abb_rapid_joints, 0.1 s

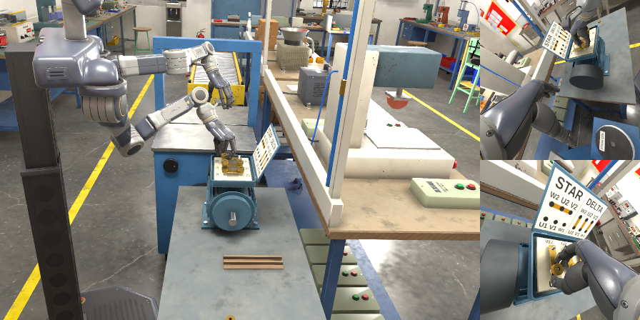R joints -66 50 49 78 -71 -93 57, 513 -22 992, -1 1 -100, 64 -77 -1, 27, tips 15 27 124, 24 68 126, 7 69 125, -10 42 56, -22 42 51. L joints -3 95 95 51 -63 -106 -113, 592 300 1093, 0 0 -100, -34 94 0, 96, tips 15 12 123, 21 -106 124, 4 -106 125, -13 -107 122, -28 -104 102. Torso joints 660. Base. Camera 10 -1350 1631, 36 83 -42, 93 -37 5
T_ROB_R: MoveAbsJ [-65.7,50.4,48.7,77.6,-70.6,-92.7,57.4], vmax, fine, tool0;
T_ROB_R: g_MoveTo 26.7;
T_ROB_R: Set_thumb [15.0,26.7,124.2];
T_ROB_R: Set_index [24.1,68.1,125.6];
T_ROB_R: Set_middle [6.7,68.6,125.4];
T_ROB_R: Set_ring [-10.1,42.5,56.1];
T_ROB_R: Set_little [-21.8,41.9,50.9];
T_ROB_L: MoveAbsJ [-3.1,94.9,94.7,51.2,-63.2,-105.6,-113.3], vmax, fine, tool0;
T_ROB_L: g_MoveTo 96.0;
T_ROB_L: Set_thumb [15.0,12.0,123.1];
T_ROB_L: Set_index [21.1,-105.6,124.2];
T_ROB_L: Set_middle [4.0,-106.2,125.3];
T_ROB_L: Set_ring [-12.5,-106.9,121.5];
T_ROB_L: Set_little [-28.2,-104.4,102.2];
Set_torso [660.4];
Set_base [0.0,0.0,0.0];

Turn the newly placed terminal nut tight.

T_ROB_R: MoveAbsJ [-66.8,43.0,49.3,90.5,-52.4,-84.5,26.3], vmax, fine, tool0;
T_ROB_R: g_MoveTo 29.0;
T_ROB_R: Set_thumb [14.8,26.1,124.3];
T_ROB_R: Set_index [24.0,69.1,125.5];
T_ROB_R: Set_middle [6.7,69.3,125.3];
T_ROB_R: Set_ring [-10.6,42.0,56.5];
T_ROB_R: Set_little [-21.4,41.9,50.9];
T_ROB_L: MoveAbsJ [-2.9,94.8,94.8,50.8,-63.2,-105.5,-113.1], vmax, fine, tool0;
Set_base [0.1,0.0,0.0];
